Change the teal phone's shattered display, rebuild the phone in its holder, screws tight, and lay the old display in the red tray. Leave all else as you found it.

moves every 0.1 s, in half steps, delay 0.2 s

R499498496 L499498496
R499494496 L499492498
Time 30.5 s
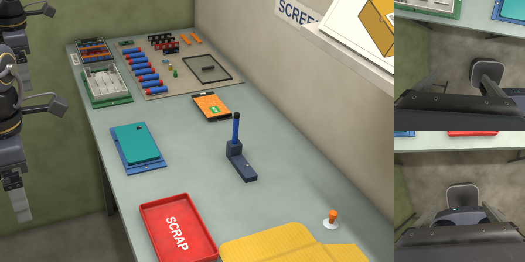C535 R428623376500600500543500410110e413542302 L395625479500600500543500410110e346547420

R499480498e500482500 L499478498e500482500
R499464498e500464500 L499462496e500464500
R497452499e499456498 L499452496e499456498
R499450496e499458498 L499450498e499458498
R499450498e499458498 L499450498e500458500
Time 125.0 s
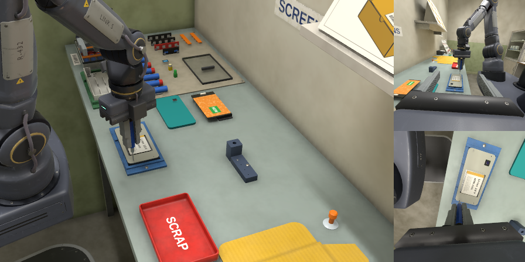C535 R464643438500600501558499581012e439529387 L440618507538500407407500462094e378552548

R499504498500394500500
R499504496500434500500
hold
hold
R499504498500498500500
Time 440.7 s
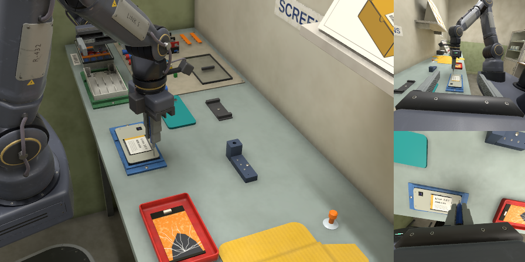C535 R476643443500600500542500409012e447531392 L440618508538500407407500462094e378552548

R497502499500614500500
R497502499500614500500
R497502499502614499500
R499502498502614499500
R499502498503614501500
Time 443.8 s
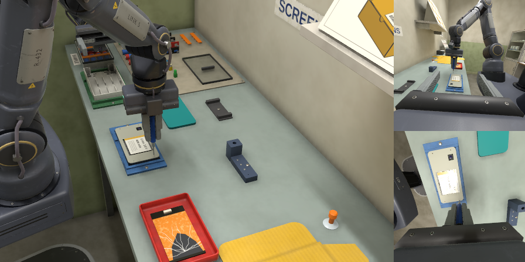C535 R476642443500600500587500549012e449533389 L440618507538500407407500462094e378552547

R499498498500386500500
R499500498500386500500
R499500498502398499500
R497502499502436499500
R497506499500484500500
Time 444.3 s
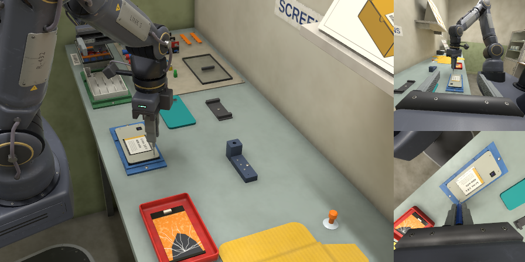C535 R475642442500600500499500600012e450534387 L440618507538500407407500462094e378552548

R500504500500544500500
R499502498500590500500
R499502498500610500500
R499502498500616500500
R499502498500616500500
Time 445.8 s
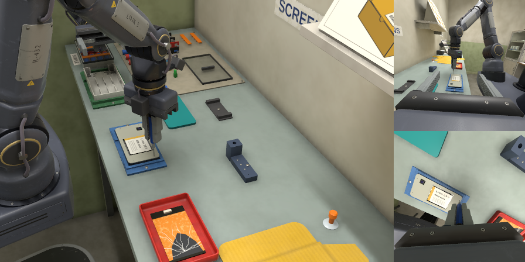C535 R476643443500600500569500428012e447532392 L440618508538500407407500462094e378552548

R499502498500614500500
R497502499502616499500
R497502499502616499500
R497502499500616500500
R499502498501614502500
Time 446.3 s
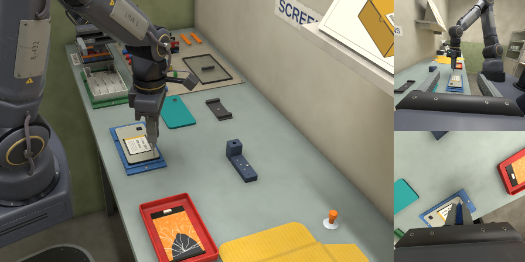C535 R476643443501600500469500405012e445531394 L440618507538500407407500462094e378552548

R499502498502616499500
R497502499502606499500
R497502499500568500500
hold
hold
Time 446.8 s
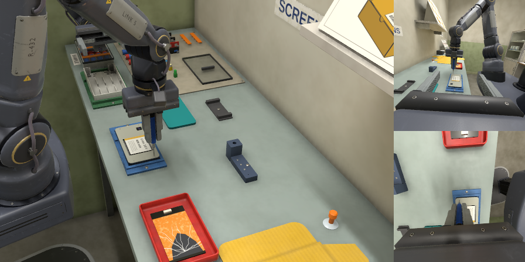C535 R476643442500600500403500475012e444530395 L440618507538500407407500462094e378552548

hold
R499498498
R499494498500494500500
R499494498500454500500
R497498499502412499500
R497498499502394499500
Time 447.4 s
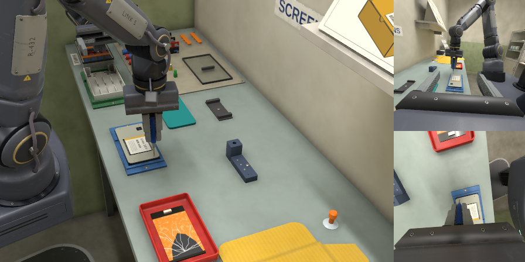C535 R476642442500600500404500472012e444530395 L440618508538500407407500462094e378552547

R499498498500386500500
R499500498498388501500
R500500500500390500500
R500498500500388500500
R499498498500386500500
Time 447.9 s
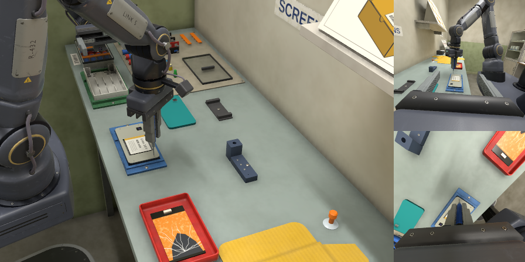C535 R475642442500600500473500404012e445531393 L440618508538500407407500462094e378552547

R497500499500386500500
R497500499500386500500
R497498499500388500500
R499498498500388500500
R499498498500390500500e511504489
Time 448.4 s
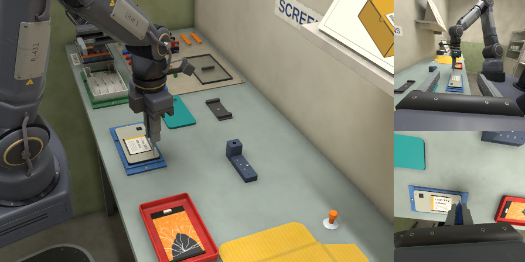C535 R475642443500600500573500431012e446531391 L440618507538500407407500462094e378552547

R499500498500386500500
R499500498502388499500
R498498501502386499500
R497498499499386498500
R497500499499386498500
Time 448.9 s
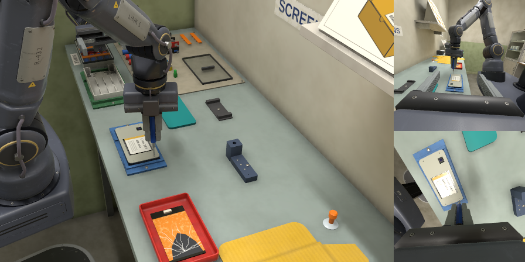C535 R476642442500600500596500530012e448532389 L440618507538500407407500462094e378552548

R499500498500386500500
R499498498500390500500
R497498499500390500500
R497500499500394500500
R499504498500434500500
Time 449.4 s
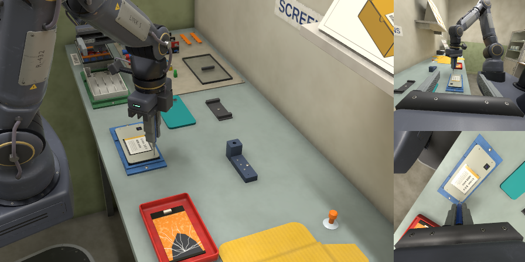C535 R475642443500600500520500598012e450533388 L440618507538500407407500462094e378552548

R499506498500484500500
R497504499500544500500
R499502498500592500500
R499502498500612500500
R499502498500616500500
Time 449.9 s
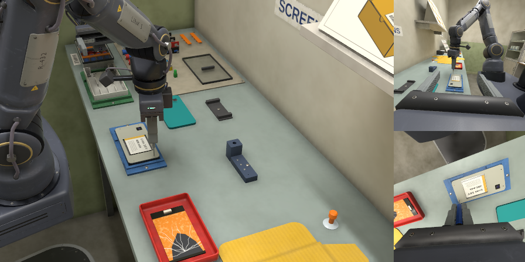C535 R475643443500600500503500600012e450533388 L440618507538500407407500462094e378552548

R499502498500616500500
R499502498500618500500
R499502498500616500500
R499502498500614500500
R499502498500614500500
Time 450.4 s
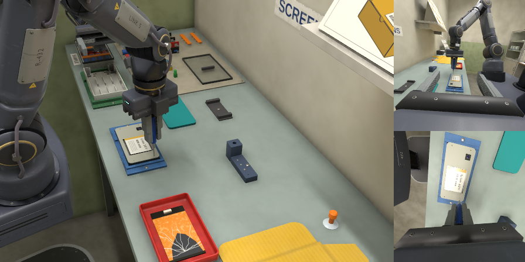C535 R475643443500600500589500545012e449532390 L440618507538500407407500462094e378552548

R499502498500616500500
R499502498500614500500
R499502498500616500500
R499502498500616500500
R499502498500616500500
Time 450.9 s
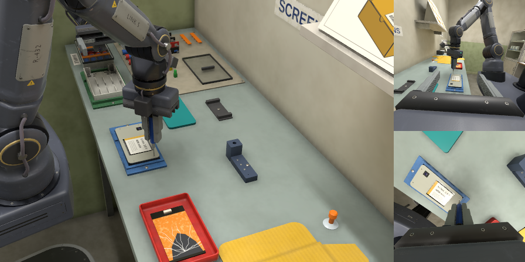C535 R476643443500600500583500444012e447531392 L440618508538500407407500462094e378552548

R499502498500616500500
R499502498500616500500
R499502498500614500500
R497502499502614499500
R497502499502616499500
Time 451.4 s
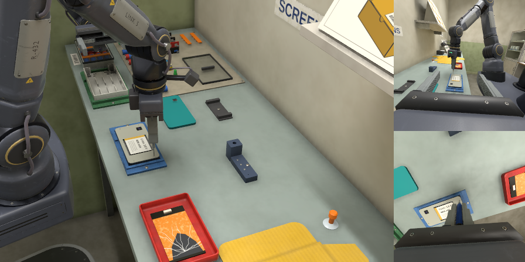C535 R476643443500600500490500400012e446531394 L440618508538500407407500462094e378552548

R499502498500614500500
R499502498501614502500
R497502499502610499500
R497502499502568499500
R499502498500524500500
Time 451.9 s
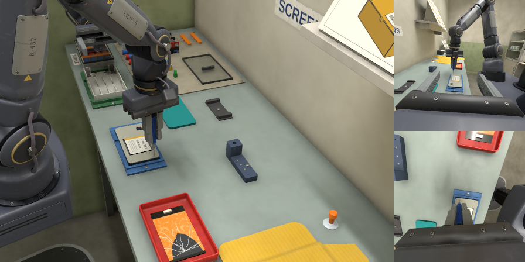C535 R476643442500600500408500461012e444530395 L440618508538500407407500462094e378552548

hold
hold
R497498499
R497494499500494500500
R499494498500458500500
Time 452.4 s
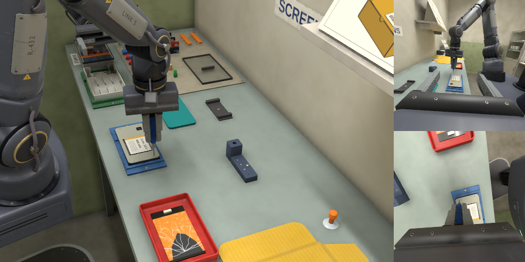C535 R475643442500600500402500479012e444530396 L440618508538500407407500462094e378552548

R499496498500418500500
R499498498500400500500
R499500498500398500500
R499500498502396499500
R497498499500400500500
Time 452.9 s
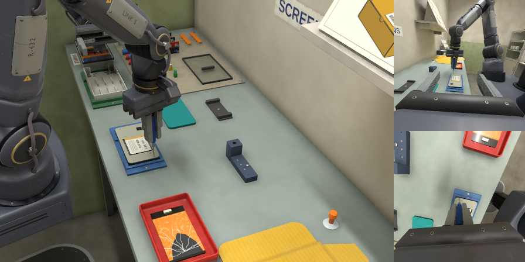C535 R476642442500600500440500420012e444530394 L440618507538500407407500462094e378552548

R498498501500396500500
R500500500500398500500
R499500498500398500500
R499498498500398500500
R499498498500396500500
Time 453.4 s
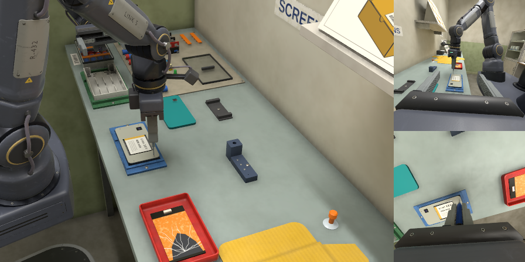C535 R476642442500600500532500405012e446531393 L440618507538500407407500462094e378552548

R497498499500396500500
R497500499500396500500
R499500498500396500500
R499500498500396500500
R497500499500404500500
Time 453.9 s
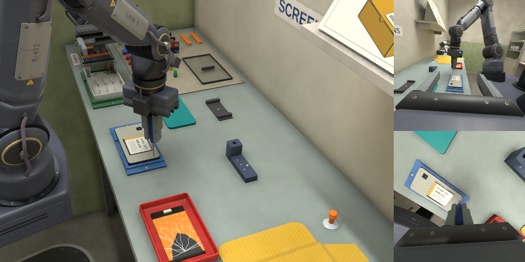C535 R476642442500600500597500474012e447531391 L440618507538500407407500462094e378552548

R497502499500440500500
R500504500502488499500
R500504500502546499500
R499504498500592500500
R499504498500612500500
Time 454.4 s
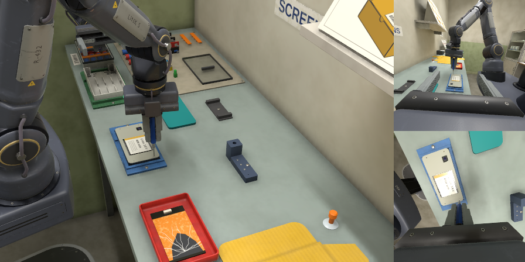C535 R476643443500600501600500505012e448532391 L440618507538500407407500462094e378552548

R499504498500616500500
R499504498500616500500
R499506498500620500500
R499506498500616500500
R499506498500616500500
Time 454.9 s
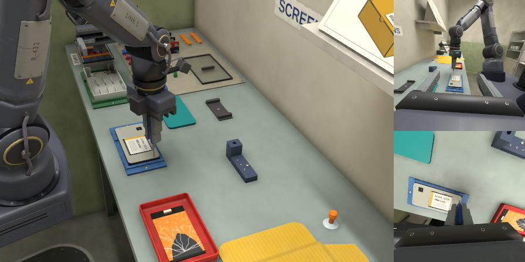C535 R476643443500600500552500415012e446531393 L440618507538500407407500462094e378552548

R499506498500618500500e502500506
R497506499500616500500
R497506499502618499500
R497506499502618499500
R499506498502618499500
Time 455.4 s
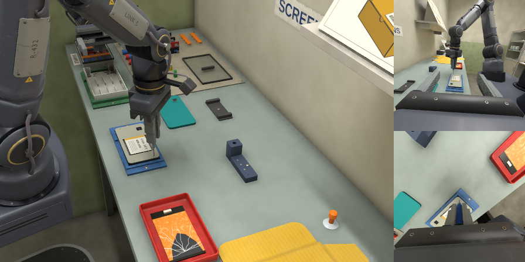C535 R476643443500600500449500414012e445530394 L440618507538500407407500462094e378552548

R499506498500618500500
R499506498500618500500
R499506498502610499500
R499506498502568499500
R499506498500526500500
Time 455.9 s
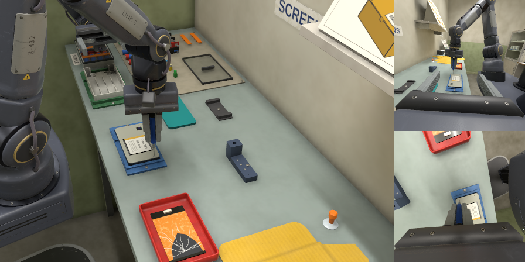C535 R476643442500600500400500504012e443530396 L440618508538500407407500462094e378552548

hold
hold
R497502499
R497496499
R499490498
R501482497502496499500
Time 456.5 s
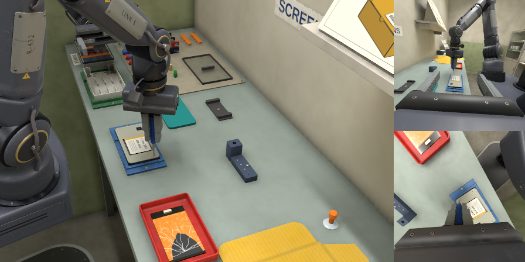C535 R475643442500600500401500514012e443529396 L440618508538500407407500462094e378552548

R509480496500478500500
R519482495500454500500
R533486492500426500500
R541488491500408500500
R547492489500394500500
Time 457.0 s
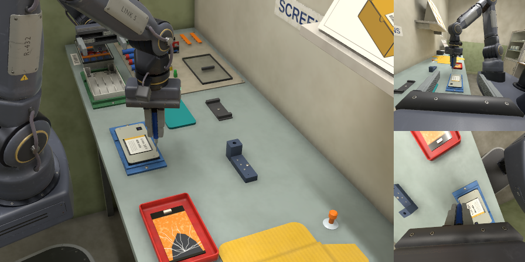C535 R479639442500600500401500490012e443530394 L440618508538500407407500462094e378552548

R549498488499388498500
R547500489499390498500
R547498489500388500500
R547498489500388500500
R548500491500388500500
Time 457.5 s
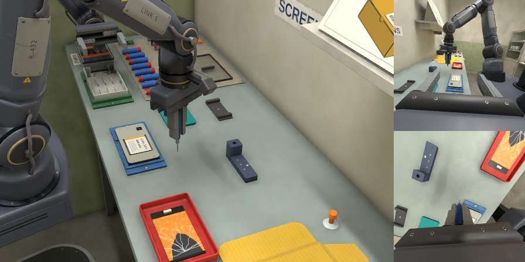C535 R492637439500600500456500410012e449532395 L440618507538500407407500462094e378552548

R550500490500386500500
R547498489499390498500
R547498489499390498500
R547498489500390500500
R549500488500388500500
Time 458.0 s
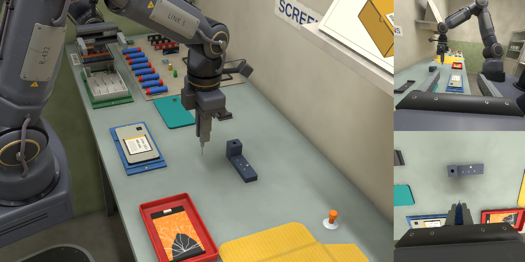C535 R506637437500600500557500418012e456535395 L440618507538500407407500462094e378552548

R551502487500390500500
R555506488499396498500
R555510488499402498500
R546508491502426499500
R533506492502452499500
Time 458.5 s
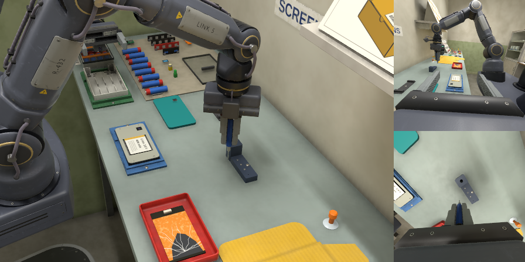C535 R521639434500600500600500506012e466542394 L440618507538500407407500462094e378552548

R516504496499476498500
hold
R498498501500498500500
hold
hold
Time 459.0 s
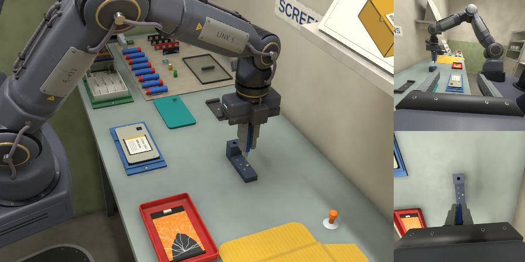C535 R527640433500600500593500537012e470544393 L440618507538500407407500462094e378552548

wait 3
R497504499
R497510499
R497512499
R497508499
R497504499
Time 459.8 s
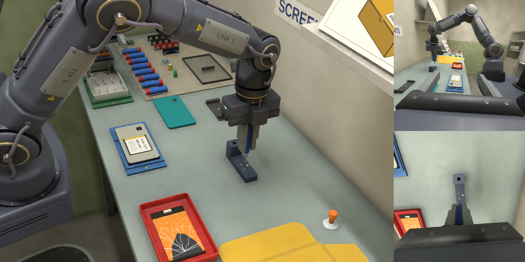C535 R527642433500600500593500537012e470545394 L440618507538500407407500462094e378552548

hold
hold
R499502498
hold
R498502501
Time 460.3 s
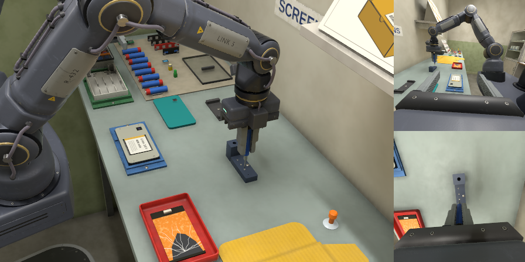C535 R527643433500600500593500537012e471545394 L440618507538500407407500462094e378552548

R498504501
hold
hold
R499498498
R499494498
R497490499
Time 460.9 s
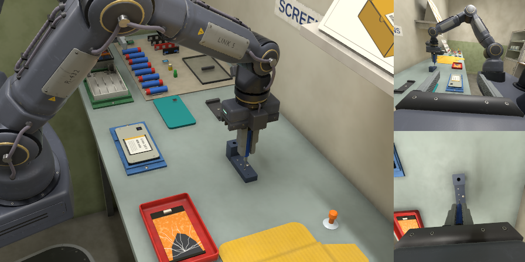C535 R527644433500600500593500537012e471546394 L440618507538500407407500462094e378552548

R497486499
R497484499
R498484501
hold
hold
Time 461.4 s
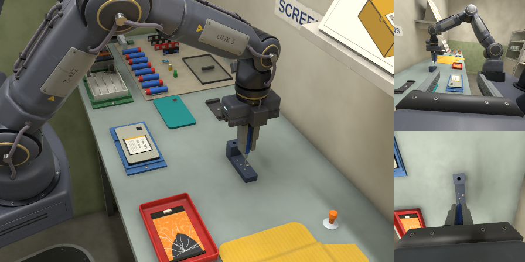C535 R527640433500600500593500537012e470545393 L440618507538500407407500462094e378552548

R499498498
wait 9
R497504499
R497510499
R497512499
R497508499
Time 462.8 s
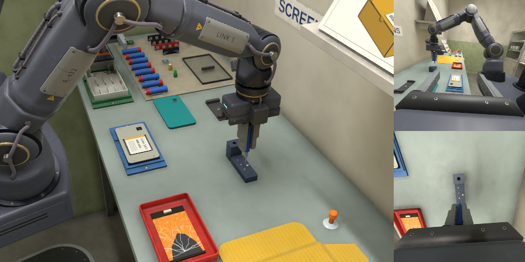C535 R527641433500600500593500537012e470545393 L440618507538500407407500462094e378552548

R497504499
hold
hold
hold
R500500500
